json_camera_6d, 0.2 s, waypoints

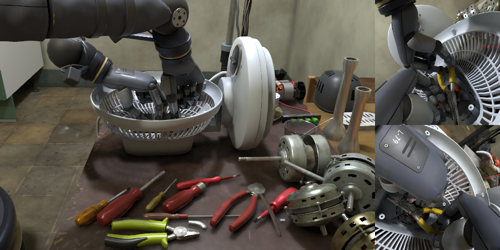R -21 -9 733, 4 99 13, 19 -13 97, 1, tips 14 34 124, 16 54 126, 6 45 63, -10 42 56, -22 42 51. L -78 -10 783, 30 83 46, -95 31 6, 5, tips 15 -38 122, 24 -57 124, 6 -59 124, -10 -41 61, -21 -41 55. Camera 396, 2 -89 -45
{"right": {"position": [-0.021, -0.009, 0.733], "rotation": [-0.981, 0.017, 0.193, 0.189, -0.135, 0.973], "gripper": 0.001, "thumb": [0.014, 0.034, 0.124], "index": [0.016, 0.054, 0.126], "middle": [0.006, 0.045, 0.063], "ring": [-0.010, 0.042, 0.056], "little": [-0.022, 0.042, 0.051]}, "left": {"position": [-0.078, -0.010, 0.783], "rotation": [0.090, 0.460, -0.883, -0.950, 0.307, 0.063], "gripper": 0.005, "thumb": [0.015, -0.038, 0.122], "index": [0.024, -0.057, 0.124], "middle": [0.006, -0.059, 0.124], "ring": [-0.010, -0.041, 0.061], "little": [-0.021, -0.041, 0.055]}}

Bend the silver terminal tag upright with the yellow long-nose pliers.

{"right": {"position": [-0.017, -0.016, 0.729], "rotation": [-0.972, 0.082, 0.221, 0.204, -0.173, 0.963], "gripper": 0.000, "thumb": [0.017, 0.052, 0.118], "index": [0.020, 0.034, 0.118], "middle": [0.006, 0.045, 0.063], "ring": [-0.011, 0.042, 0.056], "little": [-0.021, 0.041, 0.051]}, "left": {"position": [-0.079, -0.002, 0.788], "rotation": [0.092, 0.461, -0.883, -0.953, 0.298, 0.057], "gripper": 0.003, "thumb": [0.015, -0.038, 0.122], "index": [0.024, -0.057, 0.124], "middle": [0.006, -0.056, 0.124], "ring": [-0.010, -0.041, 0.061], "little": [-0.021, -0.040, 0.055]}}
